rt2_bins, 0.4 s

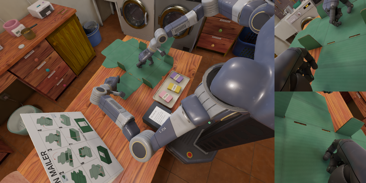R 534 -3 820, 0 -1 -100, 51 86 -1, 32, tips 15 15 107, 16 79 108, 6 44 74, -10 40 66, -22 39 60. L 548 254 855, 11 -18 -98, -51 83 -21, 30, tips 16 -16 107, 16 -79 108, 6 -43 74, -10 -40 66, -21 -39 60. Base. Camera 121 453 1550, 39 -31 -87, -75 -65 -10

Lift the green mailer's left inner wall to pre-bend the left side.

0 128 128 128 128 128 128 175 127 129 127 127 127 128 128 128 128 128 128 128 128 128 128 131 140 106 138 135 128 177 128 128 128 128 128 128 128 128 128 128 128 128 128 128 128 128 128 128
